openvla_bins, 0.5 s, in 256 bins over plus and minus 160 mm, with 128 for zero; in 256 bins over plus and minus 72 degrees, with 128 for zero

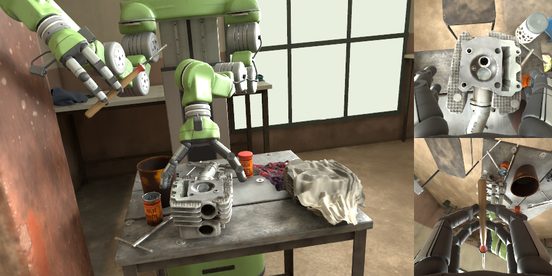R -199 -93 643, 66 75 5, -16 7 98, 7, tips 18 -12 146, 18 11 146, -18 11 146, -18 -12 145. L -7 103 708, 9 98 -16, -100 9 2, 126, tips 18 88 138, 18 -88 138, -18 -88 138, -18 88 138. Base. Camera 398, -9 -95 -29

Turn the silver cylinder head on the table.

128 128 128 128 128 128 0 128 128 128 128 128 128 128 128 128 128 128 128 129 140 126 128 128 128 255 128 128 128 128 128 128 128 128 128 128 128 128 128 128 128
